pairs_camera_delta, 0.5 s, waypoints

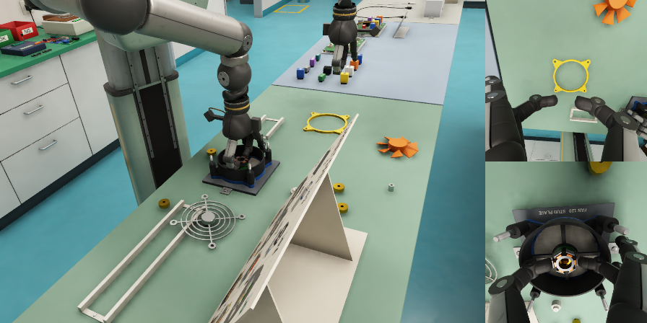R -3 2 992, 7 85 53, 44 -50 74, 35, tips 0 -29 128, 23 82 143, 0 24 130, -23 82 143. L 277 -257 1111, 6 84 54, -41 51 -76, 24, tips 0 22 129, 23 -99 132, 0 -20 130, -23 -102 129. Base. Camera 573, -8 -84 -54

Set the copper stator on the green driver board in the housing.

R: position x=+0 y=-2 z=-1 rotation rx=+0.0 ry=-0.1 rz=+0.0 grip=+21 thumb thumb_x=+0 thumb_y=-9 thumb_z=+1 index index_x=+0 index_y=+0 index_z=+0 middle middle_x=+0 middle_y=+12 middle_z=+2 ring ring_x=+0 ring_y=+1 ring_z=+0 | L: position x=+0 y=+0 z=+0 grip=+1 thumb thumb_x=+0 thumb_y=+0 thumb_z=+0 index index_x=+0 index_y=-3 index_z=-3 middle middle_x=+0 middle_y=+0 middle_z=+0 ring ring_x=+0 ring_y=+0 ring_z=+0 | base forward=+0 left=+0 turn_left=+0.0
